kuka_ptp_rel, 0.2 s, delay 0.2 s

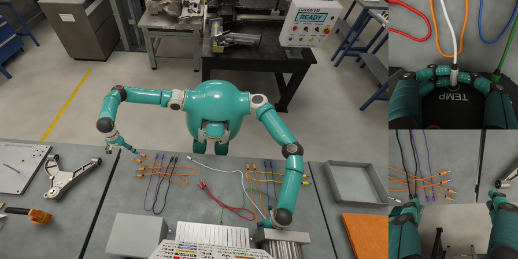R joints 7 102 21 100 -76 104 -74, 342 -503 1084, -1 0 -100, 0 -100 0, 126, tips 0 -75 146, 12 74 147, -12 74 147. L joints 95 48 -100 51 -70 67 110, 629 296 865, 6 0 -100, -1 100 0, 8, tips 0 14 129, 12 -11 129, -12 -11 129. Torso joints 472. Base. Camera 825 -68 1972, -60 -5 -80, -8 100 0

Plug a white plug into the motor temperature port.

R: PTP_REL {A1 -0.11, A2 -0.32, A3 0.45, A4 0.12, A5 -0.21, A6 0.34, A7 0.10}
L: PTP_REL {A1 0.27, A2 0.81, A3 -0.18, A4 1.67, A5 -0.27, A6 -0.29, A7 0.86}
L: GRIP(8.0)
L: SET_thumb({thumb_x 0.0, thumb_y 7.1, thumb_z 3.0})
L: SET_index({index_x 0.0, index_y -6.1, index_z 2.2})
L: SET_middle({middle_x 0.0, middle_y -5.0, middle_z 2.0})
